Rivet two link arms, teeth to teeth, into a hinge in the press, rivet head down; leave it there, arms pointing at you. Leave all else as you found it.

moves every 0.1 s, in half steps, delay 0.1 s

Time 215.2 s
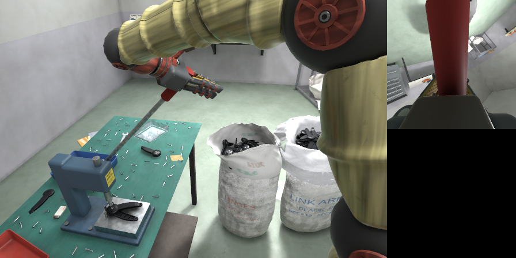C532 R509564417568551553469455584017e535506307

R403416546519468466500
R397422546517466467500
R391428546517466467500
R387434545518466469500
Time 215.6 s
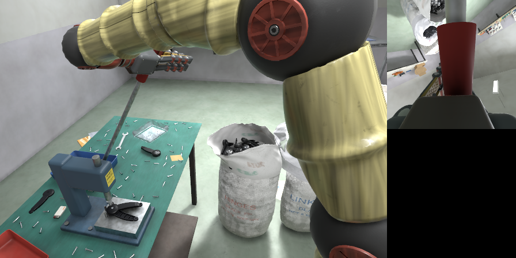C532 R488547426562529573441455568017e526508310

R383442543516464469500
R381450541514462467500
R375460538514462467500
R372466536512462469500
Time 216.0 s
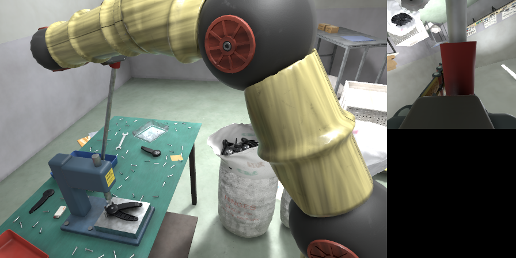C532 R463535435546512588419465547017e517511314

R378476529508470469500
R389480523504480470500
R393486520502488470500
R395492518502490472500
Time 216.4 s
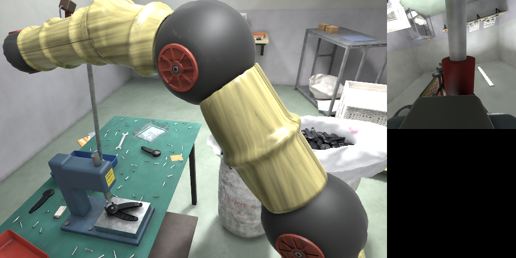C532 R438530442533504594407483533017e505517319

R397496520500490472500
R401498520500490474500
R409502517500490476500
R417506516498490478500
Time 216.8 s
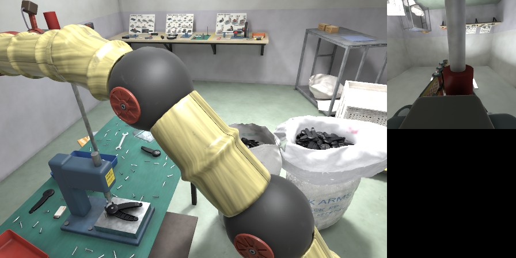C532 R416530446530501595405501530017e489530326

R429506513498492480500
R441506511501492482500
R452506508501492486500
R464504507501494490500
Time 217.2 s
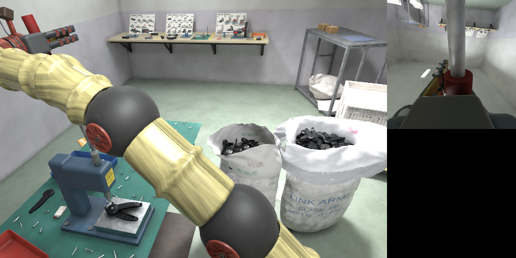C532 R401533450527500596405515526017e475544331

R476502504501494492500
R486500501
R496498500
hold
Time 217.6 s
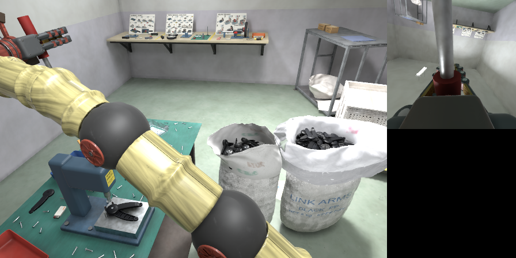C532 R395534450524499597405519524017e470552333

hold
R506498500500500498500
hold
hold
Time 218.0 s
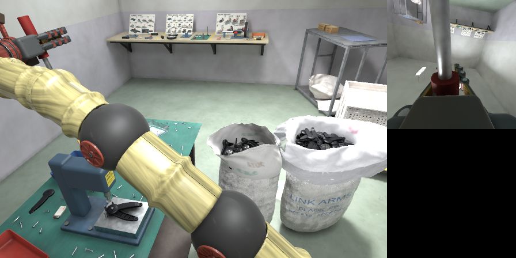C532 R395534451524499597405520524017e470553333

R506498500500500502531
hold
hold
hold
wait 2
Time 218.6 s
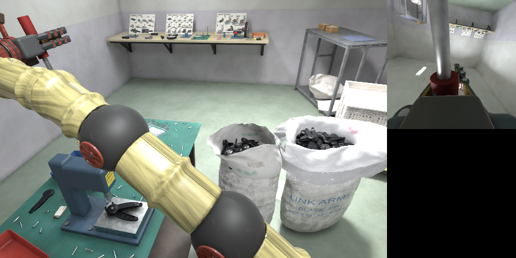C532 R395534451524499597405520524017e470553333

hold
hold
hold
hold
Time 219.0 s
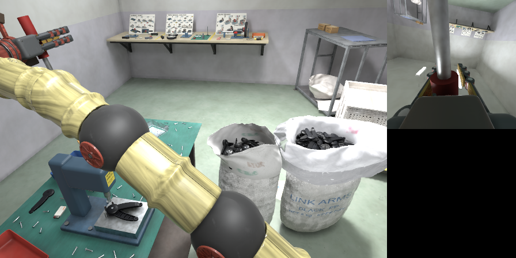C532 R395534451524499597405520524039e470553333

hold
hold
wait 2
R505498486
R500498470
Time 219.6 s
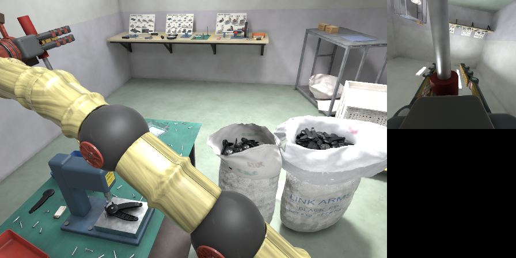C532 R395534450524499597405520524048e470553333

R494496442
R488496421
R482496401
R482498395
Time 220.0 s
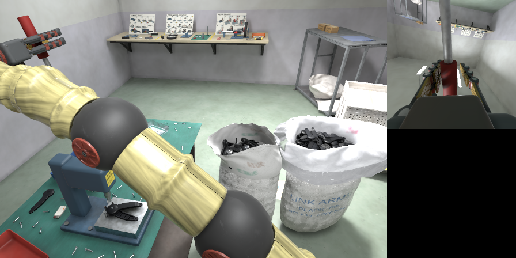C532 R392534437524499597405520524048e471547327

R486502397498498502500
R497510406496496504500
R518524422491490509500
R537538437487484515503
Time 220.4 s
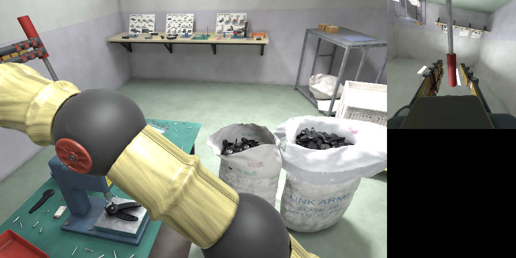C532 R389536416521500598404518521048e474539315

R556550452481480519500
R567562461477476520500
R575570464473474520504
R583580462469472520500
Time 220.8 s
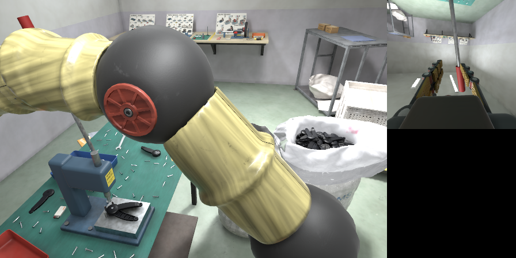C532 R401549405503514599400507502052e494521306

R589584459467472521500
R591586457465472519500
R591586455463474515503
R591588457461474513500
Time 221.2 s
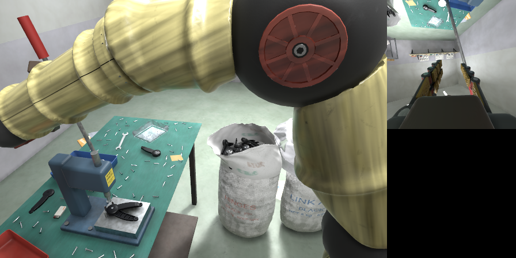C532 R419567396479534592402490481053e523508299

R591588457461476511500
R593586455462476507500
R591584455464478503503
R587582459464480499500
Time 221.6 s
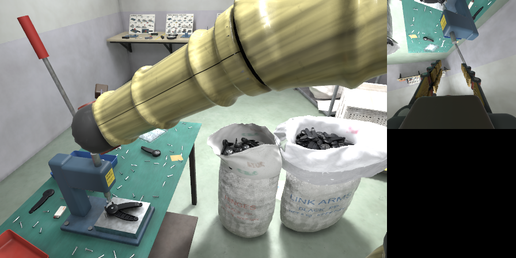C532 R438586386460553574408476468056e547504291

R579576462468482496500
R558554473476486498500
R539536483484490497500
R529528488488494497500
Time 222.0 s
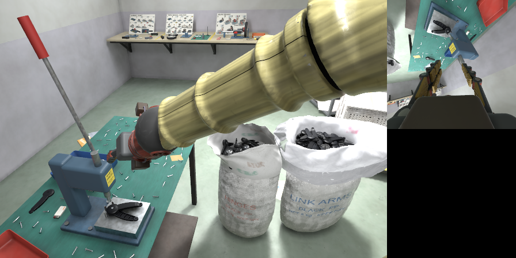C532 R453600379452567557413469462058e558503285

R529528488490494495500
R531524486490494497500
R531522486490494497500
R529522488490496497500
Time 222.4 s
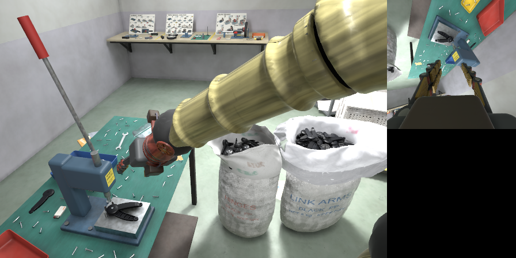C532 R459607376451572549414468460058e558501284

R519516490494496496500
hold
R504498500
hold
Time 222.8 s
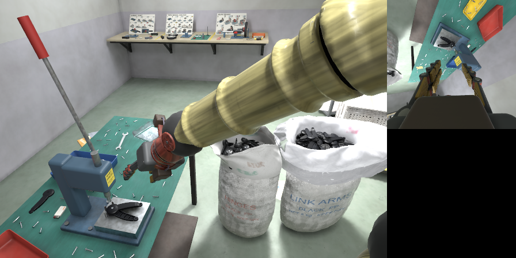C532 R462610375451575545414468459058e559501283

hold
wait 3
R500496500
hold
hold
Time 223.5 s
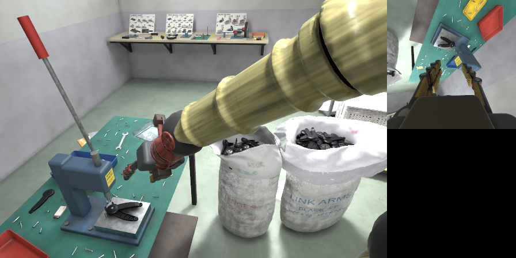C532 R462610375451575545414469460058e559501283

R502496500
hold
R502498500498502502503
R500506502492506505500
R498518506486510505505
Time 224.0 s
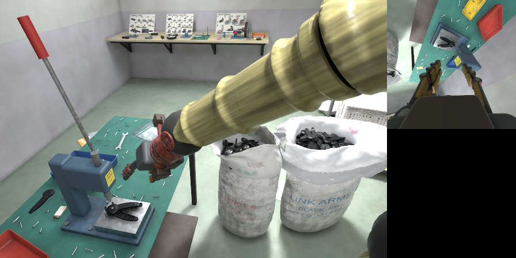C532 R461610375451575545414467461058e559501283

R497532512477518508500
R493546517467528513509e455506544
R492560521459538515500e446510558
R490570525453544514505
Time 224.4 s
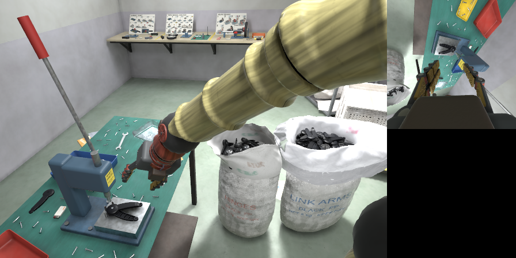C532 R459618377452580537412455483067e552501290

R488574527451548512500
R488578525450552508505
R490580525452556506500
R488578525454558504505
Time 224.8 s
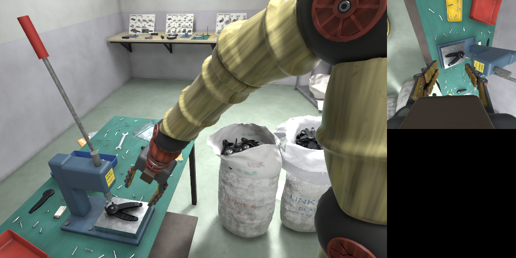C532 R456635383458588523419452533076e538504306

R488576527458558499500
R486574529460558497506
R481570536461562495500
R477564542465564491506
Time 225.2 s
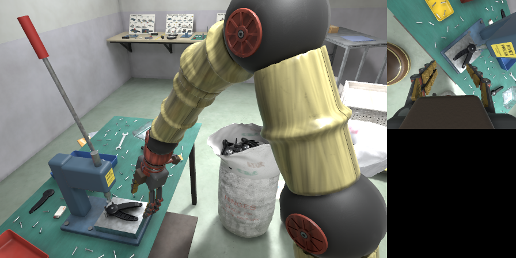C532 R453652390466594510443471577085e524511323

R474556550469564488500
R470552552473562488504
R466548551479556488500
R465544543487548489500
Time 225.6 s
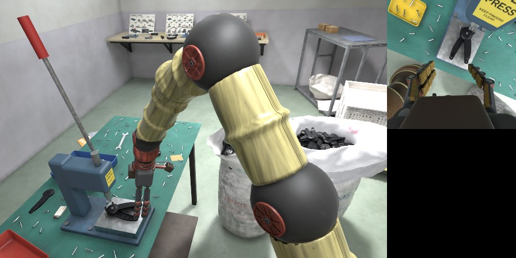C532 R447665401478597501483495598092e511523339

R466540533491534493500
R469536520496522496500
R475530510500512498500
R480522502
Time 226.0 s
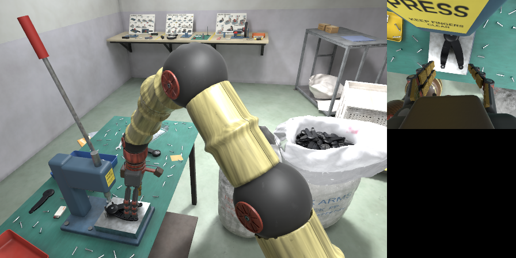C532 R439674407483599499506502600092e502534348

R486512499
R492508497
R496502498
hold
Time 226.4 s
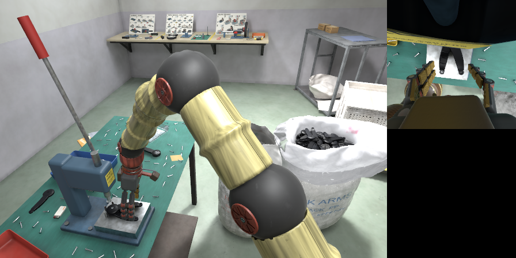C532 R437678407484599499507502600092e499537350

hold
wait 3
R500496496
hold
hold
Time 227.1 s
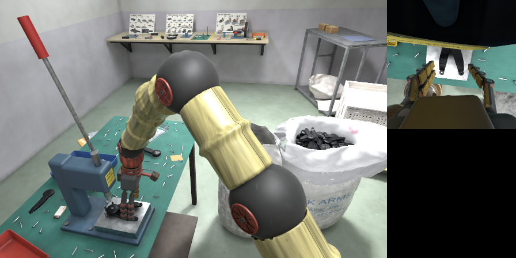C532 R436678408483599500507502600092e499538350

hold
hold
R502502500
R502506500
R502508498
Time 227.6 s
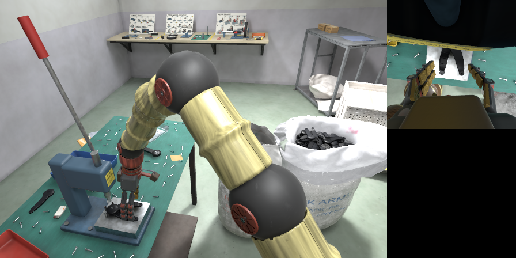C532 R436678407483599500507502600092e499538350

R500508498
R500508498
R502508498
R502508498
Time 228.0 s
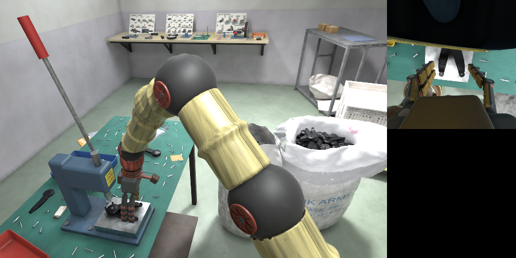C532 R436681408483599500507501600092e498539351

R502508498
hold
hold
hold
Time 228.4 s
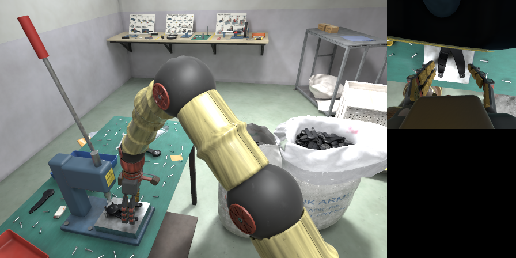C532 R436682408483599500507502600092e497540352

R502496496
R502496496500502500492
R502496494500506500500
R501494492500510500484
R501494490500510500500
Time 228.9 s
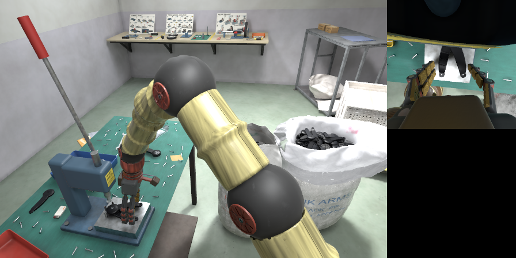C532 R436682407483599500510502600092e497540351

R499492490500510500475
R499494490500512500500
R501494490500512500477
R501494490500512500500
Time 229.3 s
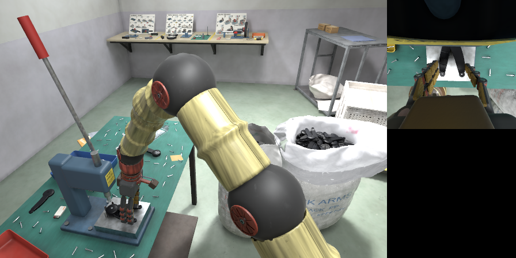C532 R436682405483599501518502598069e497539350

R499494490500512500485
R497494490500512500500
R497496490500512500486
R499496490500512500500
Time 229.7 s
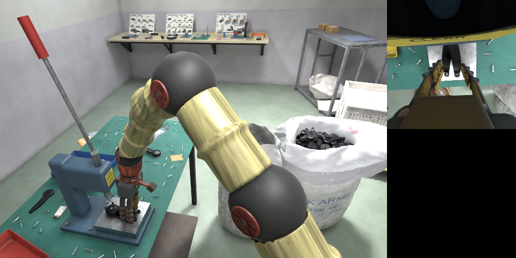C532 R436681403484599503527502596049e497537348

R499496490500512500487
R499496490500510500500
R499496492500510500491
R500496494500508500500
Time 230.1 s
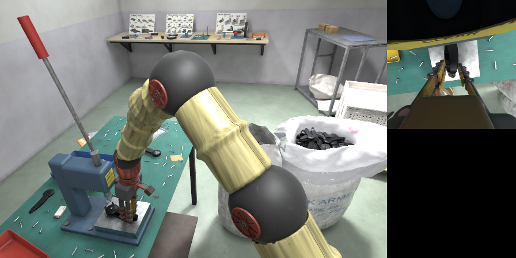C532 R435681401484599504535502594032e497537347

R498496494500506500500
R500496496500504502500
R500496498
hold
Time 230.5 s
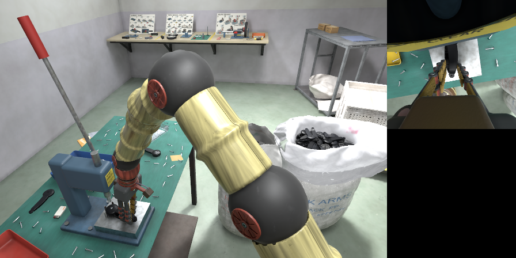C532 R435681401484599505539502592030e496536346

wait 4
R502498498500500500505
hold
hold
hold
